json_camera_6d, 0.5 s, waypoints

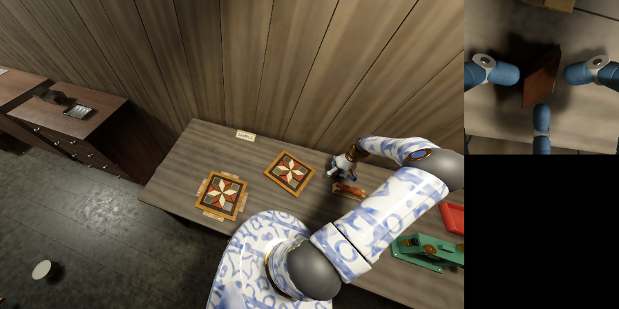R 541 96 857, 1 56 83, -81 -48 33, 44, tips 0 -30 132, 26 15 133, -26 15 132. Base. Camera 1583, 0 -56 -83
{"arm": {"position": [0.541, 0.096, 0.857], "rotation": [-0.586, 0.676, -0.447, -0.810, -0.485, 0.330], "gripper": 0.044, "thumb": [0.000, -0.030, 0.132], "index": [0.026, 0.015, 0.133], "middle": [-0.026, 0.015, 0.132]}, "base": [0.000, 0.000, 0.000]}

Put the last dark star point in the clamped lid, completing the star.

{"arm": {"position": [0.541, 0.096, 0.857], "rotation": [-0.586, 0.676, -0.447, -0.810, -0.485, 0.330], "gripper": 0.026, "thumb": [0.000, -0.025, 0.132], "index": [0.017, 0.010, 0.131], "middle": [-0.017, 0.010, 0.131]}, "base": [0.000, 0.000, 0.000]}
